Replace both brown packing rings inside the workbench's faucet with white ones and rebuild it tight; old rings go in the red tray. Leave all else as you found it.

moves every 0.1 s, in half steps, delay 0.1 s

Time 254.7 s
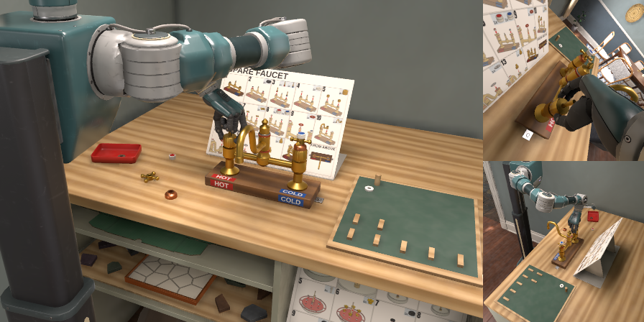C527 R494633541500600500594500467030t515523624i524568626m506568625r490540563l479539556e524559495

R498498500500422500500e525480472
R498498498500400500500t503524493m499490496r500500497l500500498
R498498498500396500500l500500498e542474444
R498498498500396500500t503525492i499486496m499489496r500501497
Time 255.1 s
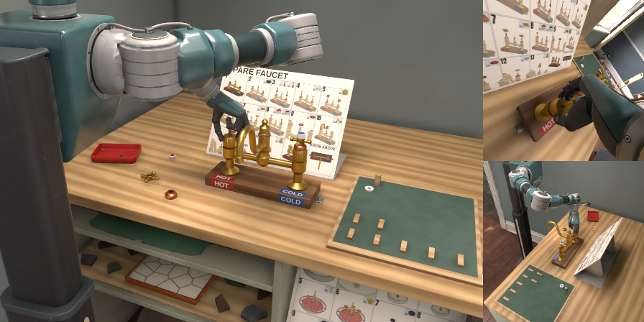C527 R494633541500600500595500531030t516523624i523568625m506568625r490540559l479540553e531554486

R498498498500396502500t502529491i498484496m500488496l500501498e549482419
R498500498500396502500t502532489i498482495m500487495
R496500498500396502500t501533488m500487494r500501499e542490410
R496500498500396502500i498481494l500501499e536504409
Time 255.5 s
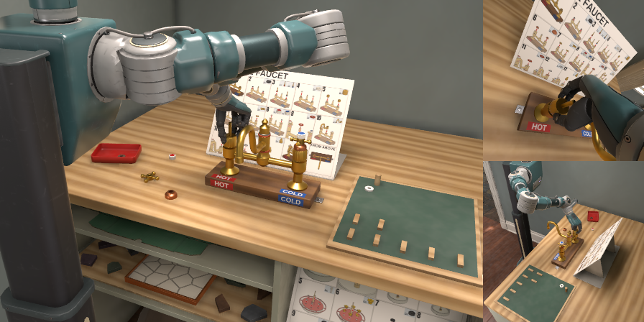C527 R494633541500600499555501584029t517524624i524569626m506568625r490541557l479541551e538552474

R496500498500398502500r499501499
R496500496502412502500
R498500498502428502500
R498500498500438502500m500485495r500501499
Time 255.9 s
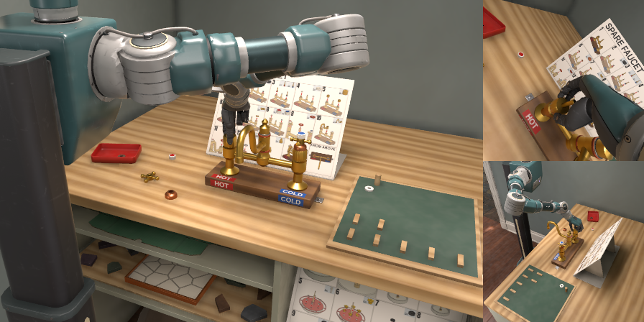C527 R494633541501600500488500599029t516525624i525568626m505569625r490542556l478542551e544551458

R498500498498442502500
R498500498498446502500
R498500500500450500500e502510500
R498500500500452500500e507538493
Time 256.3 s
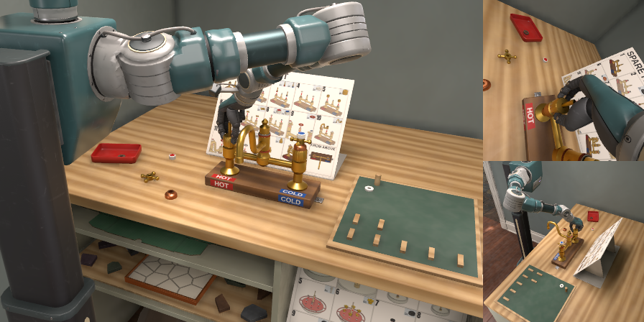C527 R494633541500600500445501584029t516524624i525568626m505568625r490543556l478542551e544548458

R498500498500446500500
R498500498500436500500
R496500498500428502500
R496500498500418502500
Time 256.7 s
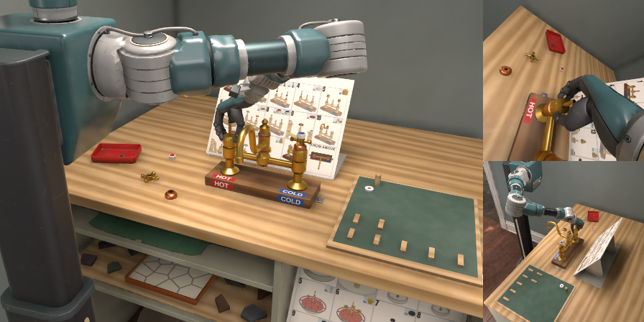C527 R495633541500600500418500558029t516524624i525568626m505568625r490543556l478542551e544554459

R496500498500406500500
R496500500500396500500e470514577
R496498500500394500500
R496498500500394500500
